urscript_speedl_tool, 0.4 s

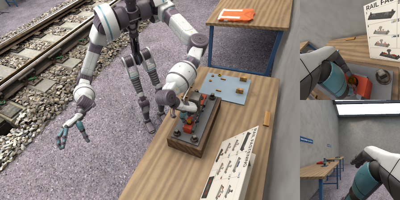R -562 837 556, 15 60 -79, -61 -57 -55, 119, tips 21 -14 152, 30 130 154, 6 130 155. L 76 919 691, 0 100 0, -96 -1 -28, 13, tips 22 -35 154, 23 -81 155, 9 -55 93. Base. Camera 1112, -12 71 69, 99 17 0

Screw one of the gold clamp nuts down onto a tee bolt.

speedl(in_tool([0.000, 0.000, 0.000, 0.00, 0.00, 0.00]), a=5) # right
rq_move(0) # right
set_thumb([0.000, 0.000, 0.000]) # right
set_index([0.000, 0.000, 0.000]) # right
set_middle([0.000, 0.000, 0.000]) # right
speedl(in_tool([0.000, 0.000, 0.000, 0.00, 0.00, 0.00]), a=5) # left
rq_move(255) # left
set_thumb([0.001, -0.020, -0.005]) # left
set_index([0.003, 0.016, -0.004]) # left
set_middle([0.000, 0.000, -0.007]) # left
set_base([0.000, 0.000, 0.000])
